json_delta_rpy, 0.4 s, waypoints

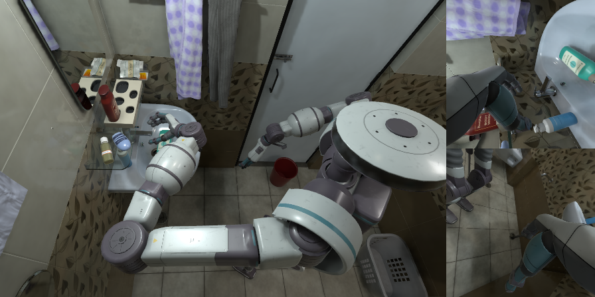R 376 -266 767, 33 -15 -93, 2 99 -15, 119, tips 21 -14 152, 30 130 154, 6 130 155. L 723 131 1112, 62 59 -52, -70 72 -2, 75, tips 22 -10 153, 30 -105 155, 6 -106 154. Base. Camera 161 503 2008, 26 -48 -84, -78 -61 11

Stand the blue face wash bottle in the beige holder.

{"right": {"position": {"x": -0.2, "y": 0.7, "z": 0.3}, "thumb": {"thumb_x": -0.1, "thumb_y": 0.0, "thumb_z": 0.0}}, "left": {"position": {"x": 54.5, "y": 90.2, "z": -114.2}, "rotation": {"roll": -1.5, "pitch": 3.1, "yaw": 5.9}, "grip": 0.62, "thumb": {"thumb_x": 0.0, "thumb_y": -1.0, "thumb_z": 0.0}, "index": {"index_x": -0.5, "index_y": -0.1, "index_z": 0.0}, "middle": {"middle_x": 0.0, "middle_y": 0.0, "middle_z": 0.2}}}
